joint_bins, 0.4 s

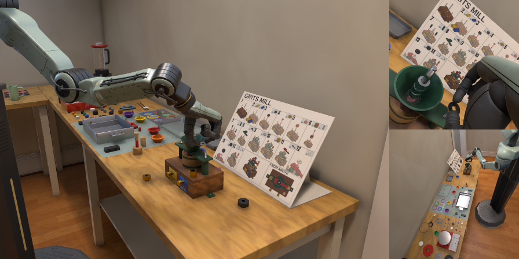R joints 102 46 58 34 -83 -57, 52 -722 945, 4 -3 -100, 73 -68 5, 8, tips 22 37 128, 24 74 131, 8 54 77, -13 51 69. Torso joints 661. Base. Camera -873 -936 1327, 91 24 -33, 25 -97 0

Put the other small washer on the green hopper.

127 133 108 130 141 120 0 128 128 128 128 128 128 128 128 127 128 128 128 128 128 128 128
